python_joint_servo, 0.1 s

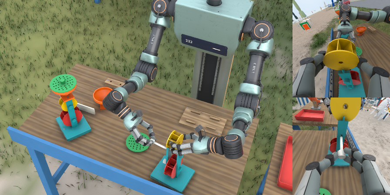R joints 33 -1 76 58 -91 11, 619 -33 938, 16 86 -49, 98 -9 17, 11, tips 0 -15 145, 12 14 147, -12 13 146. L joints 46 8 65 73 -100 2, 633 87 1012, 3 -91 -41, -96 9 -26, 51, tips 0 38 145, 12 -25 146, -12 -34 146. Torso joints 677. Base. Camera 1436 380 2153, -61 -32 -72, -46 89 -1
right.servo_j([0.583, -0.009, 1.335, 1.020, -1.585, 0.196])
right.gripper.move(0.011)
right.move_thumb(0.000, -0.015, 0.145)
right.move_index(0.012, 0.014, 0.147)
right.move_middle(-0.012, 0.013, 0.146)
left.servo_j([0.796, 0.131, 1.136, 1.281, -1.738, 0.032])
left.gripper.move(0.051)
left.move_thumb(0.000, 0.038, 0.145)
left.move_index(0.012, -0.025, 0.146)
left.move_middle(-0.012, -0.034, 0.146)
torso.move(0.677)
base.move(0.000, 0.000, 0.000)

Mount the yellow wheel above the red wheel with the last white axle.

right.servo_j([0.584, -0.014, 1.334, 1.015, -1.584, 0.196])
right.gripper.move(0.000)
right.move_thumb(0.000, -0.002, 0.140)
right.move_index(0.012, 0.002, 0.142)
right.move_middle(-0.012, 0.003, 0.143)
left.servo_j([0.761, 0.128, 1.082, 1.267, -1.707, -0.052])
left.gripper.move(0.036)
left.move_thumb(0.000, 0.026, 0.143)
left.move_index(0.012, -0.015, 0.144)
left.move_middle(-0.012, -0.024, 0.144)
